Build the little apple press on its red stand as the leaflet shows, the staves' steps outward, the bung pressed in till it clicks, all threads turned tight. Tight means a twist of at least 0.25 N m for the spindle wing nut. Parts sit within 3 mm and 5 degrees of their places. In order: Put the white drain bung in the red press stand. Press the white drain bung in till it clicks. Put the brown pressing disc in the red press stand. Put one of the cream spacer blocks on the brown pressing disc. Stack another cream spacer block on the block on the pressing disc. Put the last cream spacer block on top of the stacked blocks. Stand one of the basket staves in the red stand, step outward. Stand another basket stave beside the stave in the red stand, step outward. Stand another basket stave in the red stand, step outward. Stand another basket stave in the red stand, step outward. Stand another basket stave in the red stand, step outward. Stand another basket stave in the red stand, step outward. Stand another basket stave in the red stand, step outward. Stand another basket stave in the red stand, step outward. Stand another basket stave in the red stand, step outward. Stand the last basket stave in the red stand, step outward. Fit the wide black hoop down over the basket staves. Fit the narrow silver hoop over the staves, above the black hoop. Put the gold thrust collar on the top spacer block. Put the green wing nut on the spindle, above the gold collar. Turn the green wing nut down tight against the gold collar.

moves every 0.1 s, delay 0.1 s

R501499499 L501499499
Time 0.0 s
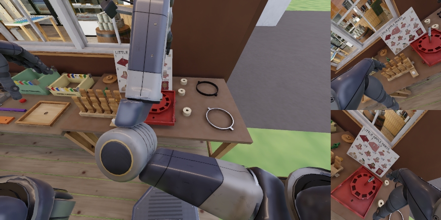C550 R492552350500600499497501600096t515488623i521606624m504606625r487607622l472604602e484555272 L405548317500600500502500400096t515512623i521394624m504394625r487393622l472396602e374548242

hold
R502497501501500501500
R503492504503500502500e503500508
R504487507505500503500e504501510
R506483510506499504500e506500513
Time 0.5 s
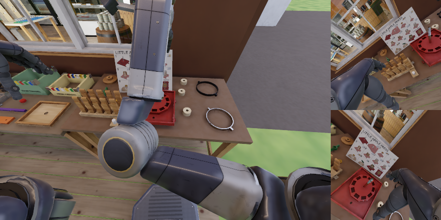C550 R493550353497600503497497600096t515488623i521606624m504606625r487607622l472604602e485555274 L405549317500600500502500400096t515512623i521394624m504394625r487393622l472396602e374548242

R506478513507499505500e509499518
R508473515509499505500e512499523
R509469515511498505500e514500525
R510466515512497505500e517498527
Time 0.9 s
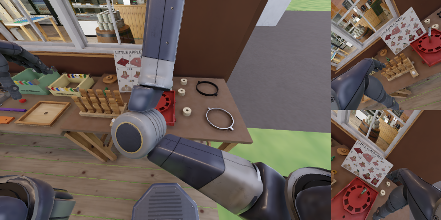C550 R495538360490598517496483598096t515488623i521606624m504606625r487607622l472604602e490554284 L405548317500600500502500400096t515512623i521394624m504394625r487393622l472396602e374548242

R511464515512497504500e520497528
R512462514513497503500e524498530
R513462512514496502500e528500531
R513464511513495501500e532499531
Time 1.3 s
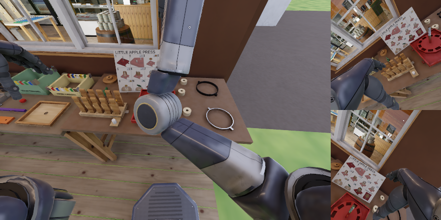C550 R500521367485592535492464593096t515488623i521606624m504606625r487607622l472604602e500553297 L405548317500600500502500400096t515512623i521394624m504394625r487393622l472396602e374548242

R512467509512494499500e535497530
R511471507510493497500e538496528
R511478506508493496500e543496527
R511484505507493494500e546498524
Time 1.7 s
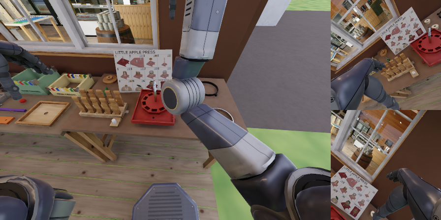C550 R504508372485587548481450585096t515488623i521606624m504606625r487607622l472604602e517551310 L405548317500600500502500400096t515512623i521394624m504394625r487393622l472396602e374548242

R511492505504493493500e547498520
R513499506501494493500e550495517
R515506506499494492500e551496513
R517513506496494492500e549497508
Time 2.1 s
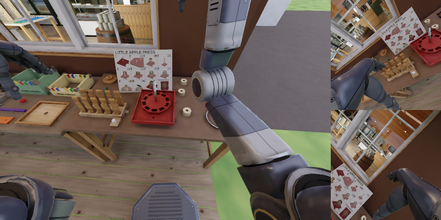C550 R510507375492587549467451581096t515488623i521606624m504606625r487607622l472604602e539549317 L405549317500600500502500400096t515512623i521394624m504394625r487393622l472396602e374548242

R520518506493495493500e549495504
R523522505491497494500e550495500
R526525504490498495500e548495497
R529527503488499496500e544496494
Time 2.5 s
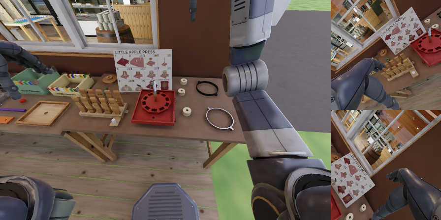C550 R520517378500593538459466584096t515488623i521606624m504606625r487607622l472604602e561547318 L405548317500600500502500400096t515512623i521394624m504394625r487393622l472396602e374548242

R530528501488499498500e539496493
R530527499488500499500e538495490
R530525498488501500500e533495489
R529522497488502500500e527495489
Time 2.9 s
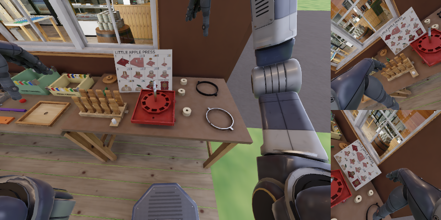C550 R533529377503598520458483589096t515488623i521606624m504606625r487607622l472604602e578545313 L405548317500600500502500400096t515512623i521394624m504394625r487393622l472396602e374548242

R527520496489502501500e524495489
R524517495491502502500e522496489
R521514495493502502500e519498490
R517510495494502501500e513497492
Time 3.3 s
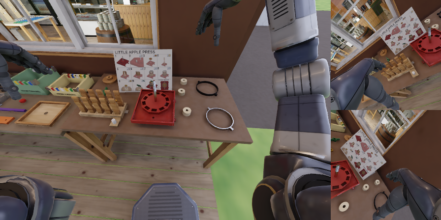C550 R543538375501600505461496592096t515488623i521606624m504606625r487607622l472604602e588543308 L405548317500600500502500400096t515512623i521394624m504394625r487393622l472396602e374548242

R512508496495502501500e508498495
R508505497497501501500e505499497
hold
hold
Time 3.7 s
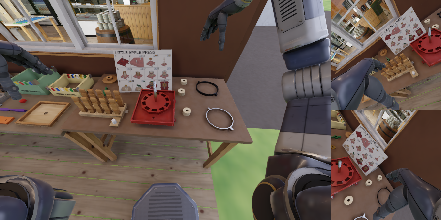C550 R547540374500600500463500593096t515488623i521606624m504606625r487607622l472604602e591543306 L405548317500600500502500400096t515512623i521394624m504394625r487393622l472396602e374548242

hold
hold
R501499498
R501499497
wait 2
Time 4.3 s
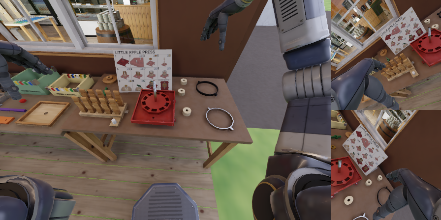C550 R547540374500600500463500593096t515488623i521606624m504606625r487607622l472604602e591543306 L405548317500600500502500400096t515512623i521394624m504394625r487393622l472396602e374548242

R501499499
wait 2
Lr500502500
Li501500500m501500500r500520501l501508504
Li502500500r501552487l503537506
Li502500500m502500500r502561457l507561486
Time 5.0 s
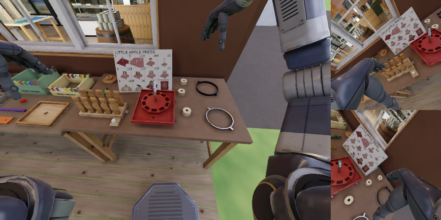C550 R547540374500600500463500593096t515488623i521606624m504606625r487607622l472604602e591543306 L405548317500600500502500400096t515512623i522395624m505394625r488407623l473402605e374548242

Lr502540448l506552460
Lr502513462l504525456
Lr501501488l500503475
Lr500500498l500500492
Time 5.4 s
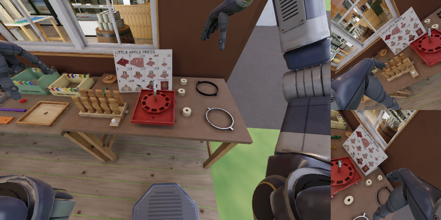C550 R547540374500600500463500593096t515488623i521606624m504606625r487607622l472604602e591543306 L405548317500600500502500400096t515512623i523394624m506394625r490460569l479462567e374548242

L501500499t500496501i500507501m500504500r500500497l500499495
L502504500500499500500t500488501i500515501m500512500
L503510502500497500500i501514501m500512500
L505518505500495500500t500487500i501511500m500512500
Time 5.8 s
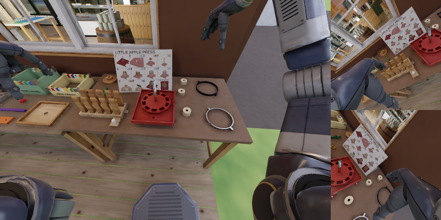C550 R547540374500600500463500593096t515488623i521606624m504606625r487607622l472604602e591543306 L405550318501600500504500400085t515504624i523406626m506402625r490460566l478461560e374549242

L506525508500492500500t500488500i500511500m500512500
L508534512501489501500t500487500i500511500m500512500e499509503
L510541514501488501500t500488500i500505500m500512500e499509503
L511545515500487500500t500496500i500505500m500505500
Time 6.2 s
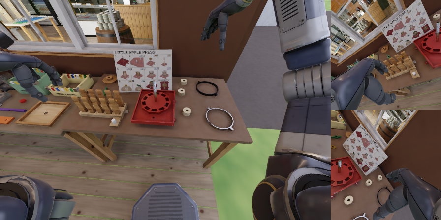C550 R547540374500600500463500593096t515488623i521606624m504606625r487607622l472604602e591543306 L408563323500600500518500402056t515489624i524420626m506417625r490460566l478461560e373553243

L511546515500486500500t500497500m500504500
L511547516501486500500t500496500m500503500
L511547516501486500500t501480496i499510498m500511497r500499498l501500498e501511520
L511547515500486500500t500495499i500503499m500503499r500499500l501500500e502509523
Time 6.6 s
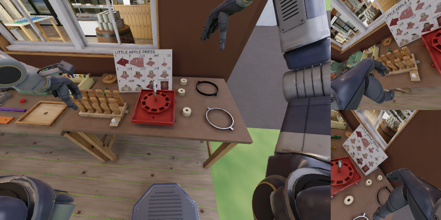C550 R547540374500600500463500593096t515488623i521606624m504606625r487607622l472604602e591543306 L413584330500600500538500408044t515483624i524424626m506424625r490460566l478461560e373558250

L510546515500486500500t500505500i500498500m500497500r500500501e504511528
Re498500502 L510546516501486501500t499510502m500494502e507515531
L511546516501486501500m500497501e508518531
L511545515500486500500e511520532
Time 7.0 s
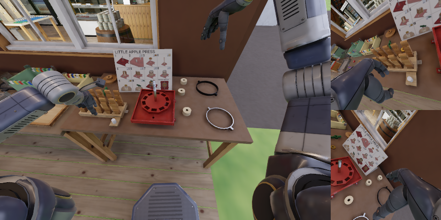C550 R547540374500600500463500593096t515488623i521606624m504606625r487607622l472604602e591543306 L417606338500600500557500418044t515482624i523424625m506423625r490460566l479461560e376565263

L510543514500487500500i500499500e513521530
L508536513501489501500e513521525
L506528510501491501500e511516519
L504520506500494500500e508510513
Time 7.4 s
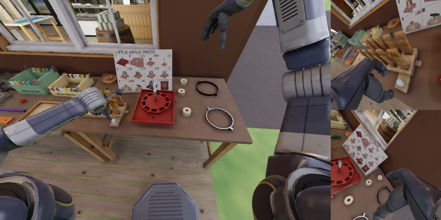C550 R547540374500600500463500593096t515488623i521606624m504606625r487607622l472604602e591543306 L421624344500600500571500430045t515483624i523423625m506423625r490460566l479461560e381574274

L503512503500496500500
L502505501
hold
hold
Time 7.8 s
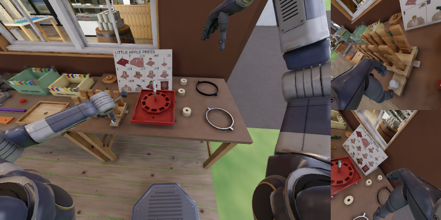C550 R547540374500600500463500593096t515488623i521606624m504606625r487607622l472604602e591543306 L422629346500600500575500433045t515483624i523423625m506423625r490460566l479461560e383575276

hold
hold
hold
L500498498
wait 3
L502504499t500495500i500505500m500505500
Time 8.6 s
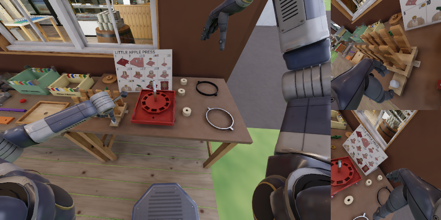C550 R547540374500600500463500593096t515488623i521606624m504606625r487607622l472604602e591543306 L422628345500600500575500433045t515483624i523423625m506423625r490460566l479461560e383575276

L504509498
L503513498t500495500m500505500
L502515499t500495500i500504500m500505500
L501512499t500496500i500504500m500505500
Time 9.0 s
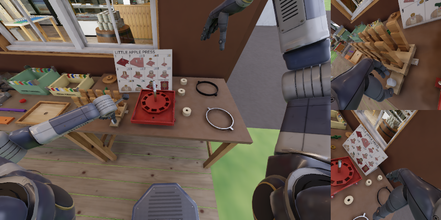C550 R547540374500600500463500593096t515488623i521606624m504606625r487607622l472604602e591543306 L423634345500600500575500433034t515477625i523429625m506429625r490460566l479461560e384578276

L500508499t500496500i500504500m500505500
L500504499t500495500i500504500m500505500
Lt500495500i500504500m500505500
Lt500495500i500504500m500505500
